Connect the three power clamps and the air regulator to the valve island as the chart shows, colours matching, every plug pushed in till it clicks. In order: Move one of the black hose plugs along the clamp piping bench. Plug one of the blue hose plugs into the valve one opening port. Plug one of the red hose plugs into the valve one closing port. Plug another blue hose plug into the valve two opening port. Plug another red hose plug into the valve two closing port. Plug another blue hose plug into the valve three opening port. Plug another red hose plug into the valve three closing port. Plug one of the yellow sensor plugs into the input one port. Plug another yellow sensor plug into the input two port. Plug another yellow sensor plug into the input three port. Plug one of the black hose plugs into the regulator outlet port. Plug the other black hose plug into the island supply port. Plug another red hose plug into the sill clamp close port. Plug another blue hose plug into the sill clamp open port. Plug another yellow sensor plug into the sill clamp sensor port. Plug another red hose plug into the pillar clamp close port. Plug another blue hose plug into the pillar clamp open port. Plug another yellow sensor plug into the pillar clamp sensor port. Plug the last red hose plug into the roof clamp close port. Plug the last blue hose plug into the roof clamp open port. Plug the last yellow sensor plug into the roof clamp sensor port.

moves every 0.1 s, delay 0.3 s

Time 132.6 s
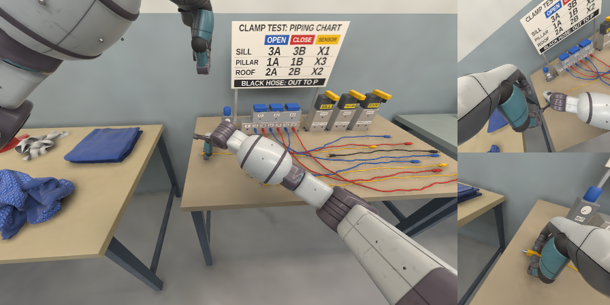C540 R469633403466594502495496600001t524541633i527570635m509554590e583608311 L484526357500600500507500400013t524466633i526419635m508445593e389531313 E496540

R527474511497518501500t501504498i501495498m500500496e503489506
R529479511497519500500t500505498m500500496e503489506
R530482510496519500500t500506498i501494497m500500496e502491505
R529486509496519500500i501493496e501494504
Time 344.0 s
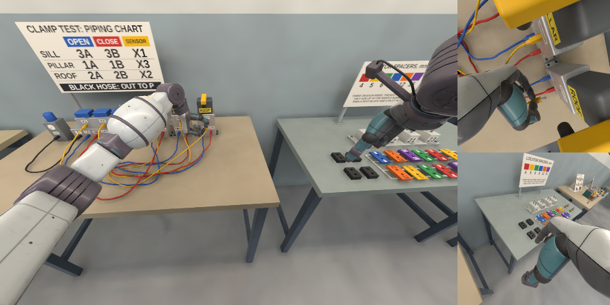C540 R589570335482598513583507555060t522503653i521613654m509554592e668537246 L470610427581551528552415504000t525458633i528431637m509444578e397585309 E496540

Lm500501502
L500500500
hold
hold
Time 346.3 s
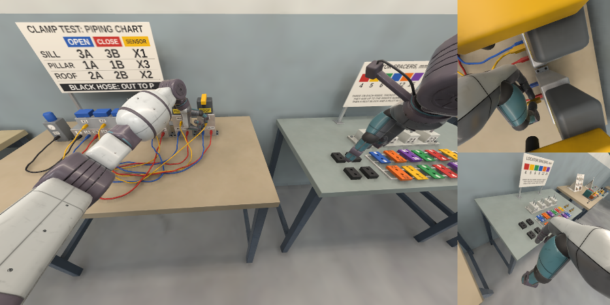C540 R589570335482598513583507555060t522503653i521613654m509554592e668538246 L469610438580552532552415507000t524458633i527430636m509445579e406580315 E496540

L499498508i502520487m500500499
L499500508
L499501508
L499501508
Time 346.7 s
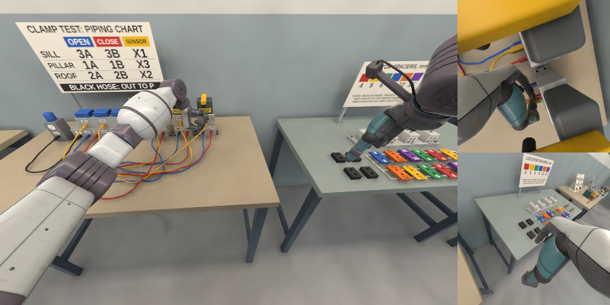C540 R589570335482598513583507555060t522503653i521613654m509554592e668538247 L469610440580552531552415507000t523457633i528430636m509444580e407579316 E496540

L498500507
L498500507t504481490
hold
hold
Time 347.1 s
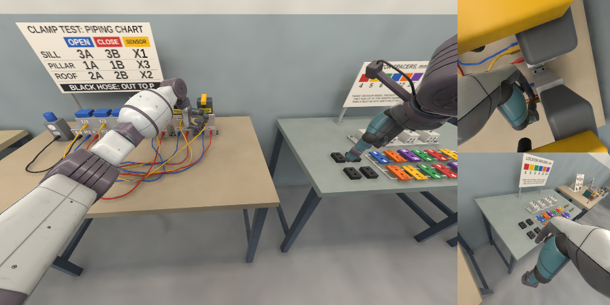C540 R589570335482598513583507555060t522503653i521613654m509554592e668538247 L469610441580552531552415507000t523457633i527430637m509444579e409578317 E496540

hold
hold
L499501505t503490496i502511494
Lt501500500i500501500e500495501
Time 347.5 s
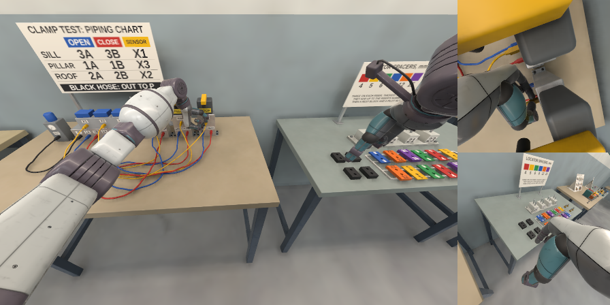C540 R589570335482598513583507555060t522503653i521613654m509554592e668538247 L469610442580552532552415507000t521456633i527430637m509444579e409578318 E496540

L499501504t500501500i500499500
L499500501
L500500492t500501500i500498500
L499498482i500498500
L495496470t500505500i499494499m500500501
L492492460t502509501i499491499m500501506
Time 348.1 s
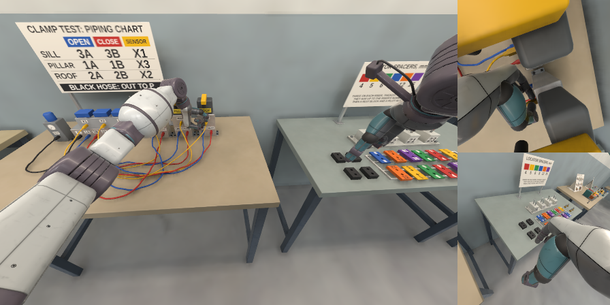C540 R589570335482598513583507555060t522503653i521613654m509554592e668537246 L469610442580551532552415507001t521458633i527429637m509444579e408577317 E496540

L489488454500502502500t503511501i499489499m500500507e460510476
L487483451500504505500t502511501i499489499m500500507e460502477
L481480452501507509500t501511500i499490499m500500507e461495479
L474479455501508511500t498511506i498490501m500501506e463490480
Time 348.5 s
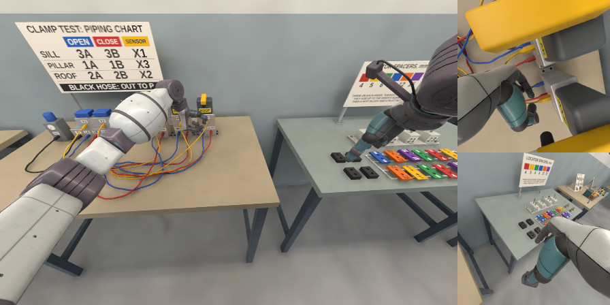C540 R589570335482598513583508556060t522503653i521613654m509554592e668538246 L467608431579552532553415507008t521462633i526423636m509445581e398583311 E496540

L468478459501509513500t497511512i498490507m500501505
L465478461501510515500t498511516i497491512
L464481462501511516500t499509513i497490516
L464481463501511516500t502510508i499494511
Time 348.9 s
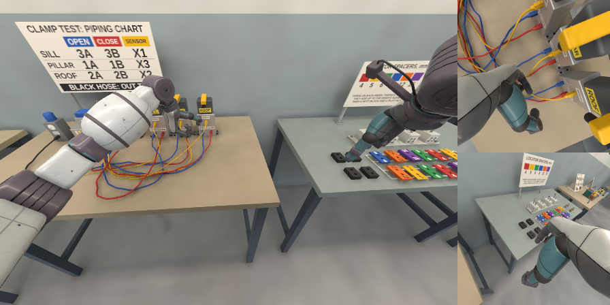C540 R589570335482598513583508555060t522503653i521613654m509554592e668538246 L459601411575560529562422502028t523476635i525410636m509445590e382582302 E496540

L464481463502511517500t502509503i500491506
L464480464502511517500t502509501i500490502e470477478
L464481464502510517500e468468476
L464481464501510517500t501503500i500496500e467464473
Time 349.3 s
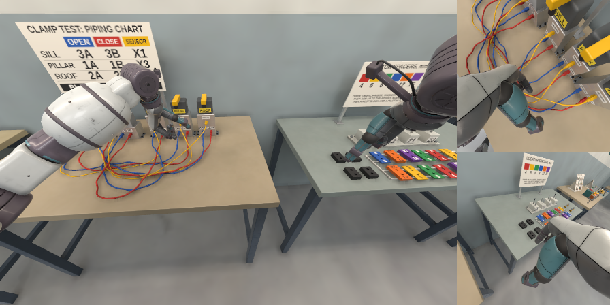C540 R589570335482598513583508555060t522503653i521613654m509554592e668538246 L444593396563574522577437490048t521490652i521396653m509446593e368575294 E496540

L464482463501510517500t498500500e470469471
L464482463502510516500
L463482462502510516500
L463484462501509515500
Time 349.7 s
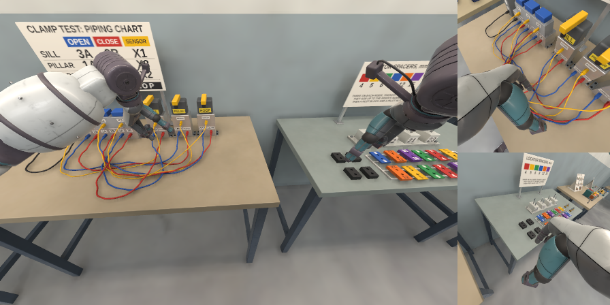C540 R589570335482598513583508555060t522503653i521613654m509554592e668538246 L428586381546587518588458476061t523498654i521387655m509446593e355563283 E496540

L465486462501508514500
L467489463501507512500
L472492467501505508500
L478496473500503505500
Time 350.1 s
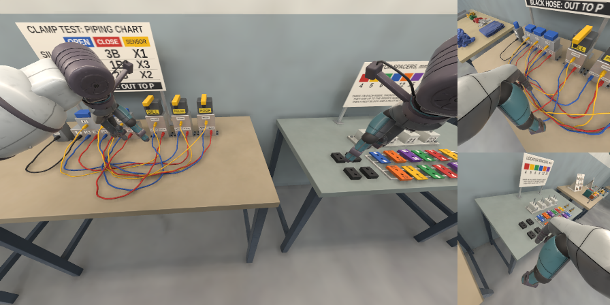C540 R589571335482598513583508556060t522503653i521613654m509554592e668538246 L412579365527595516591480463061t521497654i522387654m509446593e344556269 E496540

L488499484e491492480
L496500495
hold
hold
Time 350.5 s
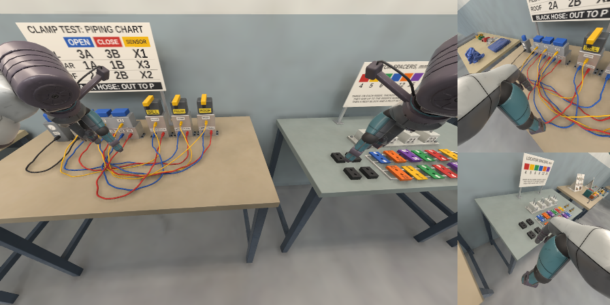C540 R589570335482598513583507556060t522503653i521613654m509554592e668538246 L400576351516597516590493456061t521497654i522387654m509446593e336552254 E496540

hold
hold
L499499499
hold
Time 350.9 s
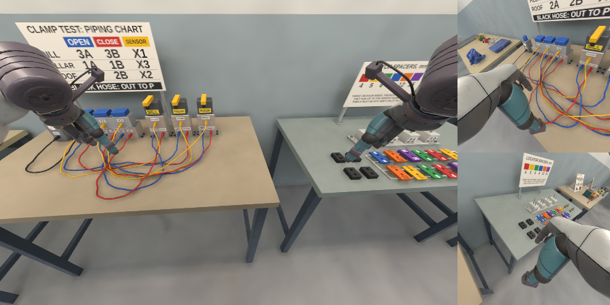C540 R589571335482598513583507555060t522503653i521613654m509554592e668538246 L399576350516598515589493456061t521497654i522387654m509446593e335550252 E496540

hold
hold
hold
hold
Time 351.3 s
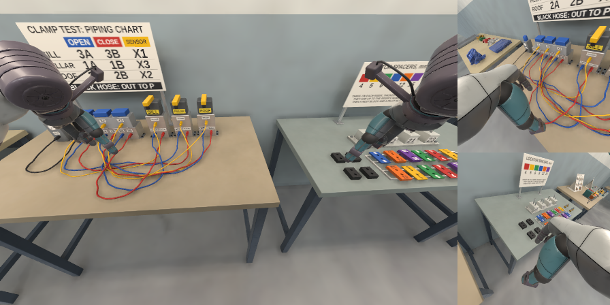C540 R589571335482598513583507555060t522503653i521613654m509554592e668538246 L399575350516598515590493456061t521497654i522387654m509446593e335550252 E496540

hold
hold
hold
hold
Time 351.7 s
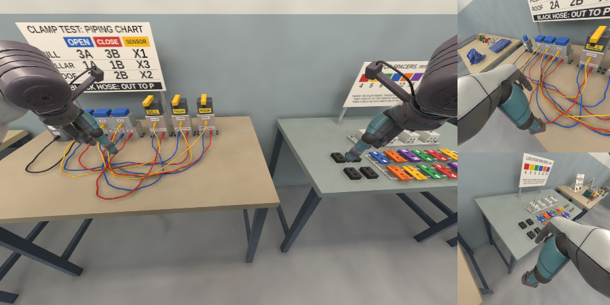C540 R589571335482598513583507555060t522503653i521613654m509554592e668538246 L399576350516598515590493456061t521497654i522387654m509446593e335550252 E496540

hold
hold
hold
hold
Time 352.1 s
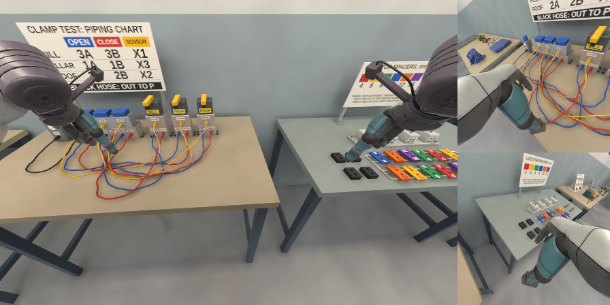C540 R589571335482598513583507555060t522503653i521613654m509554592e668538246 L399576350516598515590493456061t521497654i522387654m509446593e335550252 E496540

done
